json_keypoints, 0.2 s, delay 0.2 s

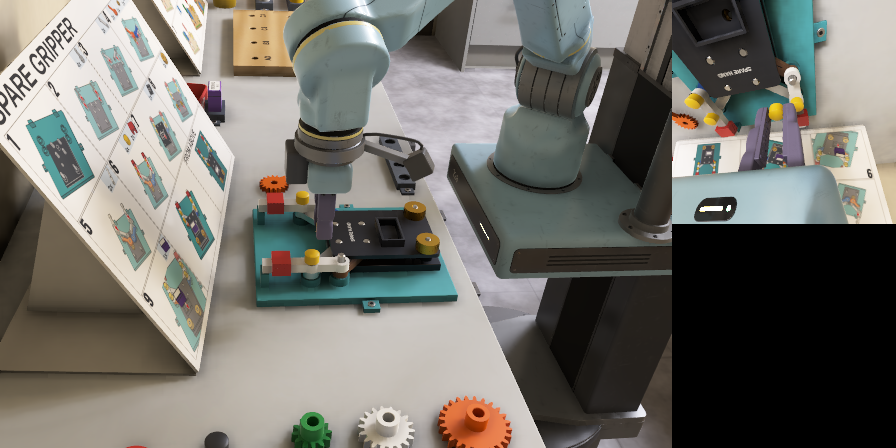R 492 420 925, 0 0 -100, 0 100 0, 15. Camera 583 1030 1337, -14 -82 -55, -99 12 7
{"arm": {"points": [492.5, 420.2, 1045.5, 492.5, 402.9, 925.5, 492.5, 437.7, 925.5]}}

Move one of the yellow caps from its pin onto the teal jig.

{"arm": {"points": [518.4, 390.9, 1022.6, 518.5, 376.5, 902.5, 518.5, 405.3, 902.6]}}
